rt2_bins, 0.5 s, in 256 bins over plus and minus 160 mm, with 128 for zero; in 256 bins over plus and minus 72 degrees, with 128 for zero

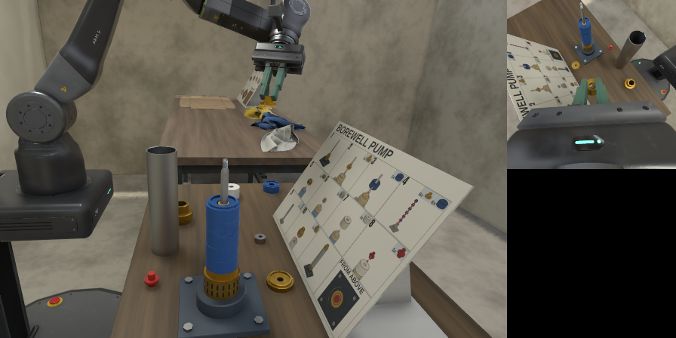R 569 -137 1050, -31 -57 -76, -88 47 0, 14. Base. Camera 406 -839 1129, 18 92 -33, 98 -17 6

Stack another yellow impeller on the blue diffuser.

0 77 53 126 128 128 127 254 128 128 128
